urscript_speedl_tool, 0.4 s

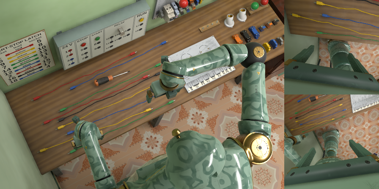R 203 1275 459, 0 100 0, 92 0 39, 110. L -86 1625 346, 0 100 0, 92 0 39, 110. Base. Camera 2606, 9 94 34, 100 -10 0

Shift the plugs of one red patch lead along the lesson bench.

speedl(in_tool([0.000, 0.001, 0.000, 0.00, 0.00, 0.00]), a=5) # right
rq_move(0) # right
speedl(in_tool([-0.001, 0.001, -0.002, 0.00, 0.00, 0.00]), a=5) # left
rq_move(0) # left
set_base([0.072, -0.185, 0.219])
